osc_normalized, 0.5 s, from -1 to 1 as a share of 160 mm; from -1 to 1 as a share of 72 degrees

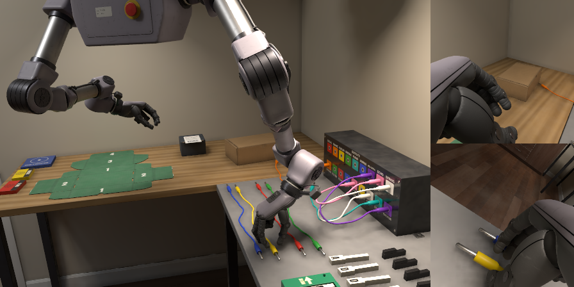R -75 -399 27, -9 -2 -100, -51 86 2, 23, tips 15 28 124, 22 65 125, 5 66 125, -11 40 66, -27 38 60. L 258 131 253, 11 -66 -75, -97 8 -21, 22, tips 15 -28 124, 22 -65 125, 5 -66 125, -11 -40 66, -27 -38 59. Base. Camera -987 -615 596, 89 36 -29, 36 -93 -6

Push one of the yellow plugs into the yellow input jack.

[-0.001, -0.004, -0.078, -0.007, -0.001, 0.006, 0.52, 0.000, 0.000, 0.000, 0.000, 0.000, 0.000, 0.000, -0.002, 0.006, 0.000, 0.000, 0.000, 0.000, 0.000, 0.000, 0.000, 0.000, 0.000, 0.000, 0.000, 0.000, 0.53, 0.000, 0.000, 0.000, 0.000, 0.000, 0.000, 0.000, 0.000, 0.000, 0.000, 0.000, 0.000, 0.000, 0.000, 0.000, 0.000, 0.000, 0.000]
